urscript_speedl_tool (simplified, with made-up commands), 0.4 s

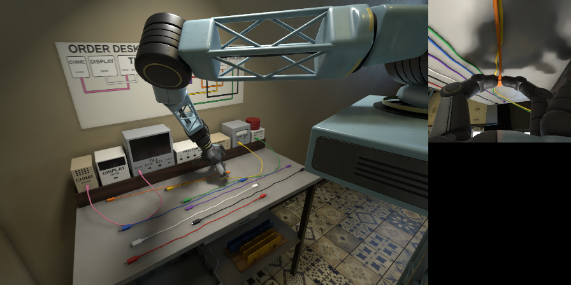R 43 535 841, 47 87 12, -14 -6 99, 5, tips 0 -15 157, 30 126 155, 0 13 160, -30 126 156. Base. Camera 1366, -1 40 92, 100 2 0

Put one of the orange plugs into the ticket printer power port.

speedl(in_tool([-0.203, 0.057, 0.003, -0.06, 0.00, -0.09]), a=5)
rq_move(255)
set_thumb([0.000, 0.000, 0.000])
set_index([0.000, 0.000, 0.000])
set_middle([0.000, 0.000, 0.000])
set_ring([0.000, 0.000, 0.000])
set_base([0.000, 0.000, 0.000])
